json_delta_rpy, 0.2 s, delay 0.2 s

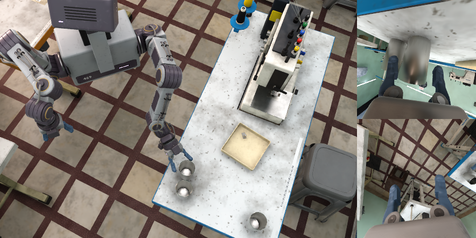R 356 -234 374, 0 0 -100, 0 100 0, 72. L 527 172 66, 81 21 -54, -25 97 0, 72. Camera 907 -31 1429, -39 18 -90, 37 93 2

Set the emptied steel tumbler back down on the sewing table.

{"left": {"position": {"x": -24.2, "y": -6.3, "z": 33.4}}}
